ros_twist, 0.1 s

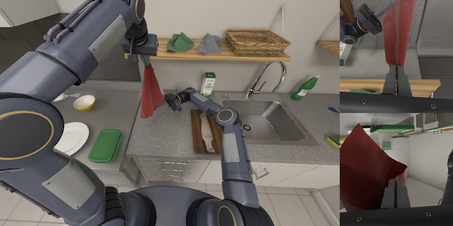R 545 98 185, -53 84 -5, -84 -54 0, 2. L 538 125 462, 53 0 -85, 7 100 5, 2. Base. Head 3 48. Camera 53 4 693, 67 3 -74, 5 -100 0

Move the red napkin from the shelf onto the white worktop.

right_twist: {linear: {x: -0.033, y: -0.050, z: 0.017}, angular: {x: -0.42, y: -0.43, z: -0.26}}
right_gripper: {position: 0.003}
left_twist: {linear: {x: -0.021, y: 0.022, z: 0.001}, angular: {x: -0.36, y: 0.07, z: 0.54}}
left_gripper: {position: 0.004}
cmd_vel: {linear: {x: 0.000, y: 0.000}, angular: {z: 0.00}}
head: {pan: 0.00, tilt: 0.00}
